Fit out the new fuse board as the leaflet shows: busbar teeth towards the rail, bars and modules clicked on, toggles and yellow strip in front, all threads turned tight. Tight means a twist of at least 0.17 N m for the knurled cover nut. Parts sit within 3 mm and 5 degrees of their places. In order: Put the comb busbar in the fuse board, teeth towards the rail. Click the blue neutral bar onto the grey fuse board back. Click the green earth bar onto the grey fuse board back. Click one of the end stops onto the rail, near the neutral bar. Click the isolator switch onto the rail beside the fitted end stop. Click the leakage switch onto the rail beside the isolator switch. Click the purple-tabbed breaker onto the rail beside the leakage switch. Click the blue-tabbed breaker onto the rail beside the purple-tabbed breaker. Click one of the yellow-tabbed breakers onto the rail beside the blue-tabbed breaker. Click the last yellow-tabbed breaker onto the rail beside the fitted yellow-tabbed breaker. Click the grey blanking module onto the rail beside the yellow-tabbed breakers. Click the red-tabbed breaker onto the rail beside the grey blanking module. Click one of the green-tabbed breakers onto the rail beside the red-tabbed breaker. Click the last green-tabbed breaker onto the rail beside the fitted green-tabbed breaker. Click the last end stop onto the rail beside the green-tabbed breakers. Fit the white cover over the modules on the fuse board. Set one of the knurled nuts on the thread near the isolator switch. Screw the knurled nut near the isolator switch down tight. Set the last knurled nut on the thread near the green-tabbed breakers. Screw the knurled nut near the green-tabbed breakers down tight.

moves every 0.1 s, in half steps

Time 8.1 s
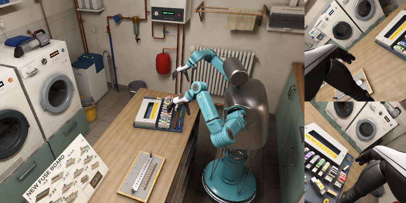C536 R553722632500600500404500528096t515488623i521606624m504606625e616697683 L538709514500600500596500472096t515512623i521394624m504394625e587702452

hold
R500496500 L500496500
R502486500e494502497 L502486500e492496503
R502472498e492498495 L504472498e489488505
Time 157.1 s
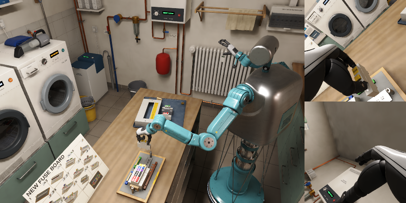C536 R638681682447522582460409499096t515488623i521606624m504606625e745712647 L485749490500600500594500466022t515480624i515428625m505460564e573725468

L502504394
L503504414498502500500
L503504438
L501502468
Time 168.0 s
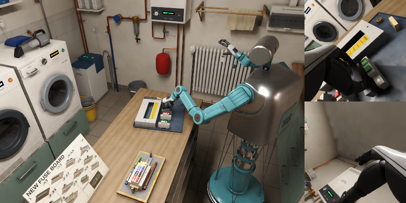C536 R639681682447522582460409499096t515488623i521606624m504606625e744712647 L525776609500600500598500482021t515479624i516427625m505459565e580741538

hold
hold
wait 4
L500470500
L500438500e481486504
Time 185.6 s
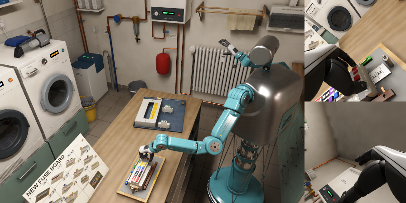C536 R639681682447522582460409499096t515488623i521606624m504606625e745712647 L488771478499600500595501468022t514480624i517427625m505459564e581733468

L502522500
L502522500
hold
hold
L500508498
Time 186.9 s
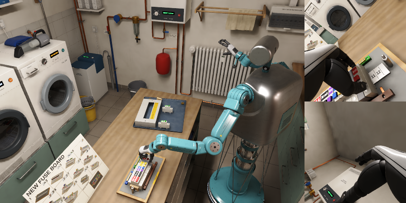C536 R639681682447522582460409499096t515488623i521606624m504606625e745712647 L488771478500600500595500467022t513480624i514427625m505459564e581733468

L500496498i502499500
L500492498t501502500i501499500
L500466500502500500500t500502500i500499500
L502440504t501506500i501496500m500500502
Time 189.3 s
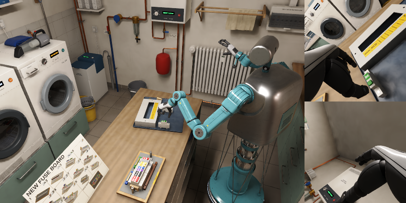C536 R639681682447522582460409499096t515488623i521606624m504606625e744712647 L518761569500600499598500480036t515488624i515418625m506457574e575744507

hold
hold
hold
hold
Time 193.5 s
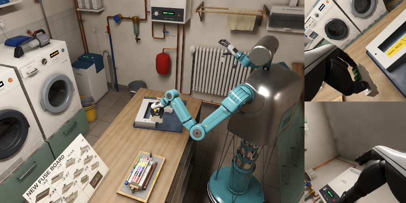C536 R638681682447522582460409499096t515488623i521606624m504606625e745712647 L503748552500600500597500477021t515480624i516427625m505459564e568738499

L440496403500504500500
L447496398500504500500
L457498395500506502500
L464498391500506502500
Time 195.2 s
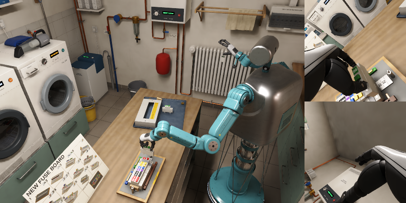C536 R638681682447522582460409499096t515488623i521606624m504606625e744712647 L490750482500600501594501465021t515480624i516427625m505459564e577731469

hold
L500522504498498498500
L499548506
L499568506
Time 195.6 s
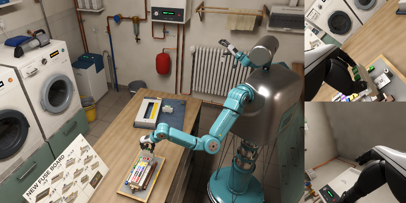C536 R638681682447522582460409499096t515488623i521606624m504606625e744712647 L490757483501600500594499465021t515480624i516427625m505459564e578732470

L500574502500498500500
L500560500
L500540500
L502520500
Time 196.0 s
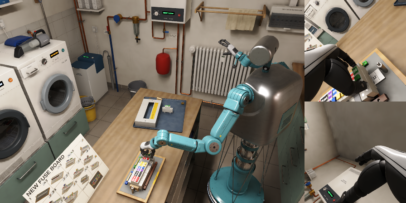C536 R638681682447522582460409499096t515488623i521606624m504606625e744712647 L490769483501600500594499466021t515480624i516427625m505459564e581736472

hold
hold
hold
L496500496
L495502493500500502500
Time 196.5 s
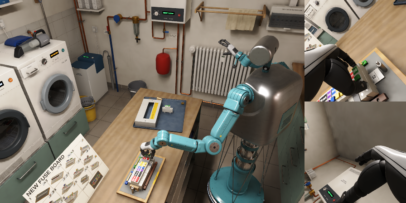C536 R639681682447522582460409499096t515488623i521606624m504606625e744712647 L490769482501600500594499466021t515480624i516427625m505459564e581736472

L496506496
L500512500
L500514500
L500516500
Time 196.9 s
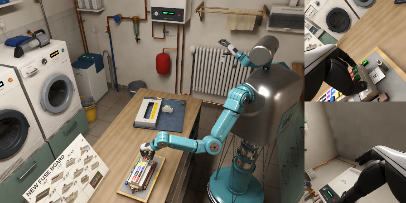C536 R639681682447522582460409499096t515488623i521606624m504606625e744712647 L489770482499600500594500466021t515480624i517427625m505459564e581736472

L500520500
L500522500
L500522500
L500522500
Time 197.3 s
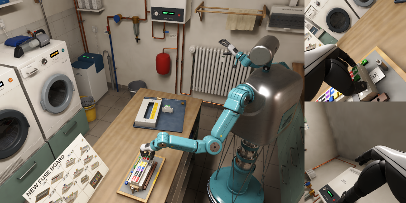C536 R639681682447522582460408499096t515488623i521606624m504606625e745712647 L489771482499600500594501466022t515480624i517428625m505459564e581737472

hold
hold
L500508498
L500500500
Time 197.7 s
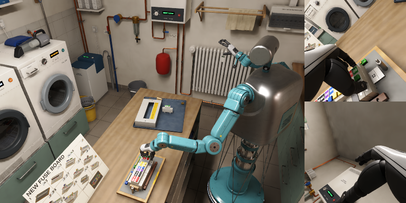C536 R639681682447522582460409499096t515488623i521606624m504606625e745712647 L489772482500600500594500466022t515480624i517427625m505459564e581737472

L500498500
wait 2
Lt502477495i502523494
L500498500t500501500i500501500
L500496500i500499500
L500492498t500501500i500499500
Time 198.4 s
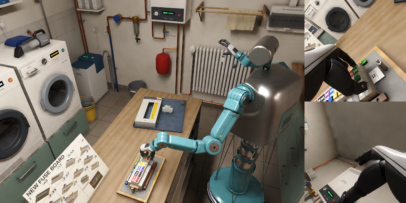C536 R638681682447522582460409499096t515488623i521606624m504606625e744712647 L489771482500600500594500466025t515482624i516426625m505459564e581737472

L500466498t500501500i500499500
L502440504t500502500i500498500
L509434527t501509500i500492500m500499504
L516444556500498498500t500507500i499493500m501499506
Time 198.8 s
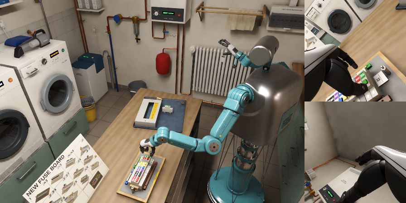C536 R639681682447522582460409499096t515488623i521606624m504606625e744712647 L490761484499600500594500466029t515485624i516422626m505459564e580735471

L523464585500496498500t500504500i499496500
L529482606m501499505
L532494614502498500500t500499500m500498505
L532498616502496500500
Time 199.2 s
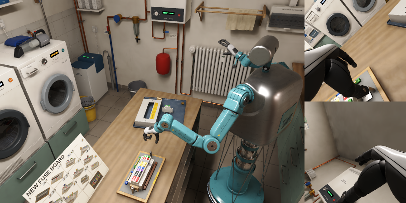C536 R639681682447522582460409499096t515488623i521606624m504606625e744712647 L496756505500600500595500469036t515489624i515418626m506458572e580738476

L532500616
L532500616500498500500
L532502616500496500500
L532502616
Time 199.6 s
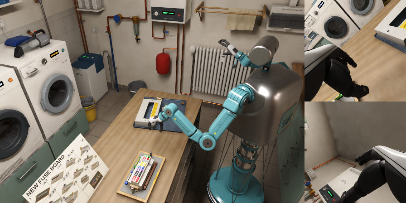C536 R639681682447522582460409499096t515488623i521606624m504606625e744712647 L503756530500600499596500472036t515489624i515418626m506457574e578742486

L532502614502496498500
L530504614
L530504616500498500500
L532504616500496500500
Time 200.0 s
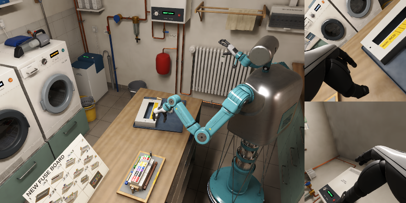C536 R638681682447522582460409499096t515488623i521606624m504606625e744712647 L510757555500600499597500474036t515489624i515418626m506457574e575744501

L532506614
L532508614502498500500
L532508614502496500500
L532508616500496500500
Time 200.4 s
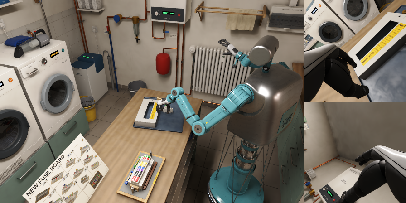C536 R638681682447522582460409499096t515488623i521606624m504606625e744712647 L517758579500600500597500477036t515489624i515418626m506457574e576744519

L532508616500496500500
L532508614
L531508606502498500500e499472568
L528508596502498502500e484464551
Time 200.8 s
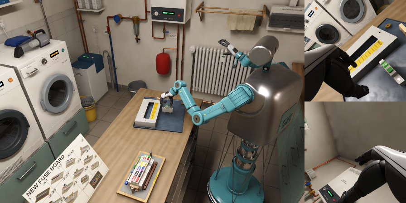C536 R639681682447522582460409499096t515488623i521606624m504606625e744712648 L524760604501600500598499479036t515489624i515418626m506457574e577739538

L520508575e482464538
L514506554502498500500e489470531
L509504529e494484517
hold
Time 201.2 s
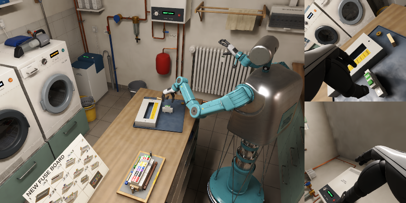C536 R639681682447522582460409499096t515488623i521606624m504606625e744712647 L527761616500600500598500481036t515489624i515418626m506457574e575733544

hold
hold
hold
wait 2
L500502500
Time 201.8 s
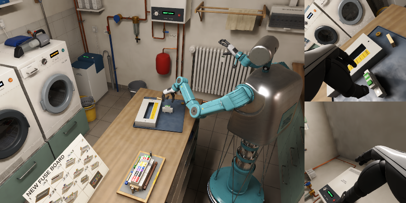C536 R639681682447522582460409499096t515488623i521606624m504606625e744712647 L527761616500600500598500481036t515489624i515418626m506457574e575733544

hold
hold
hold
L498534500t500501500i500499500
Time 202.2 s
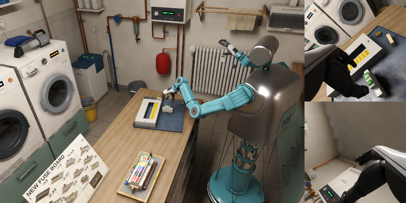C536 R639681682447522582460409499096t515488623i521606624m504606625e744712647 L527762616500600500598500481036t515489624i515418626m506457574e575733544

L498568500498498498500
L500572500
L500552502
L500528500
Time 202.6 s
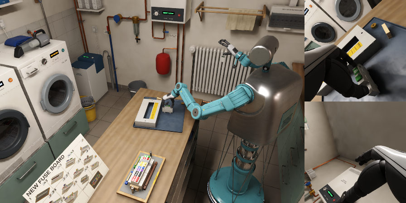C536 R639681682447522582460409499096t515488623i521606624m504606625e744712647 L527775616501600499598499481037t515489624i515417625m506457574e577735544

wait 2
L500500500
Lt500497500i500503500
L500502500502500502500t500495500i500505500
L500502502
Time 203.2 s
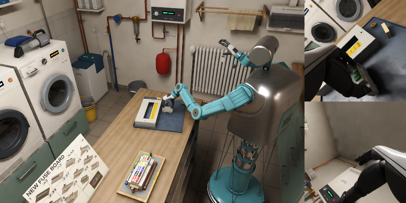C536 R639681682447522582460409499096t515488623i521606624m504606625e744712647 L527776616500600500598500481034t515487624i515420626m506457574e578736543

Lt500496500i500505500
Lt500496500i500505500
Li500505500
Lt500496500i500501500
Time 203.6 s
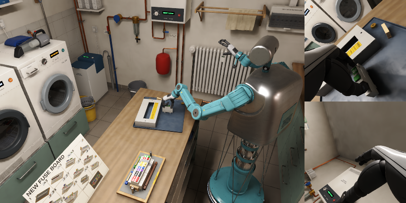C536 R639681682447522582460409499096t515488623i521606624m504606625e744712647 L527776616500600500598500481027t515483624i515425626m506457574e578736543

Lt501493499i501508499
Lt502476494i503525493m500500498
Lt504461486i505540484m500500497
Lt504457483i506543481m500500497
Lm499504493
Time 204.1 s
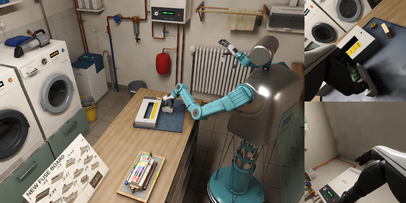C536 R639681682447522582460409499096t515488623i521606624m504606625e744712647 L527776616500600500598500481023t515480624i516427625m506457571e578736543

Lt505458483m499503493
Li506543480
hold
hold
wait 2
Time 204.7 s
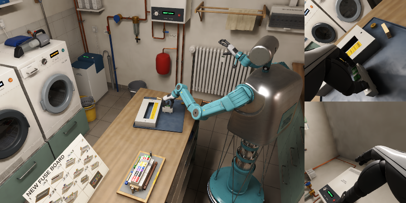C536 R639681682447522582460409499096t515488623i521606624m504606625e744712647 L527776616500600500598500481021t515479624i516427625m505460564e578736543

hold
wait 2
L500470500
L500438500e478484500
L500410500e472474503
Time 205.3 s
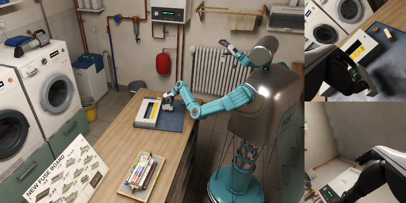C536 R638681682447522582460409499096t515488623i521606624m504606625e744712648 L527767616500600500598501481021t515479624i516427625m505460564e576735543

L496402496
L484412478500502500500
L469434454
L449458428500502500500
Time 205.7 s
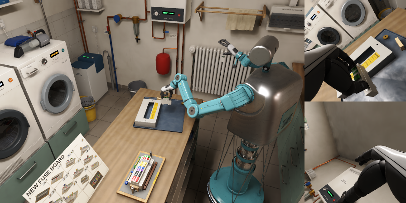C536 R639681682447522582460409499096t515488623i521606624m504606625e745712647 L522750610499600501598501480021t515479624i516427625m505460564e570730541

L439478411500504500500
L436490401498504500500
L441494397498504500500
L445494395500504498500e476498411
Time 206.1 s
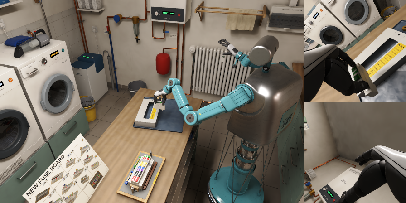C536 R638681682447522582460409499096t515488623i521606624m504606625e745712647 L509748588500600500597501477021t515479624i516427625m505460564e564731526

L449496394500504498500
L454496390500504500500
L458498389498504500500
L462498389498504500500
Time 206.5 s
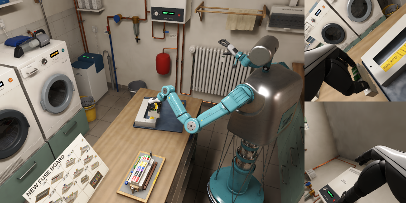C536 R638681682447522582460409499096t515488623i521606624m504606625e745712647 L499748565500600500597500474021t515479624i516427625m505460564e561730506

L466498388500506500500
L470500384
L475500383500504500500
L481502383498504500500
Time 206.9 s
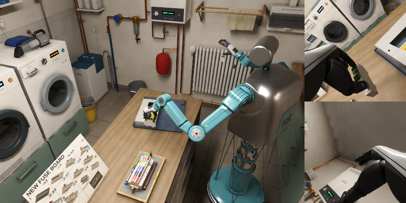C536 R638681682447522582460409499096t515488623i521606624m504606625e745712647 L493748540500600500596500470021t515479624i516427625m505460564e563728487

L485502384498504500500
L488502384500504500500
L491504382500504500500
L495504381498504500500
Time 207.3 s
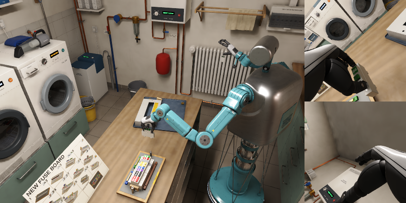C536 R638681682447522582460409499096t515488623i521606624m504606625e745712647 L490749515500600501594500467021t515479624i516427625m505460564e570727473

L499504383498504500500
L502506390
L505506402498502500500
L506504422498502500500
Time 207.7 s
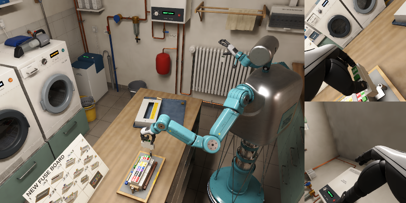C536 R638681682447522582460409499096t515488623i521606624m504606625e745712647 L491750492500600500594500465021t515479624i516427625m505460564e577727465

L504504442
L503502468
L501500490500500500500
hold
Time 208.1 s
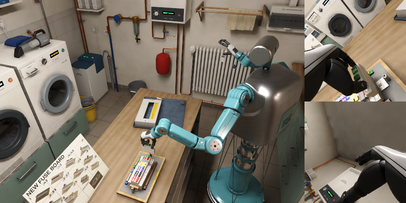C536 R638681682447522582460409499096t515488623i521606624m504606625e744712647 L491750486500600500593500464021t515479624i516427625m505460564e579727463

hold
hold
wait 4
L502522502502500498500
L504550504
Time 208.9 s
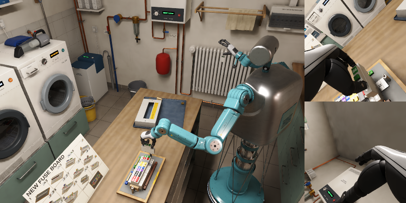C536 R639681682447522582460409499096t515488623i521606624m504606625e744712647 L491752486500600501593500464021t515479624i516427625m505460564e579728464

L502570502
L500574500
L502560500
L502542500
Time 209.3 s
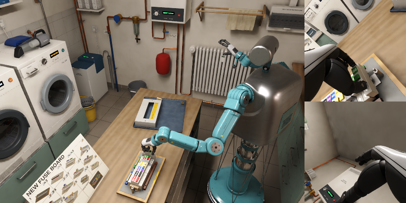C536 R638681682447522582460409499096t515488623i521606624m504606625e744712647 L492766487501600501593500464021t515479624i516427625m505460564e582733466

L500520500
L500506500
hold
hold
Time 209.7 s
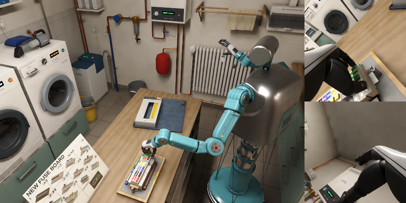C536 R638681682447522582460409499096t515488623i521606624m504606625e744712647 L492769487501600501593500464021t515479624i516427625m505460564e583734467

L498500496502498502500
L497502494
L498508496
L498510500
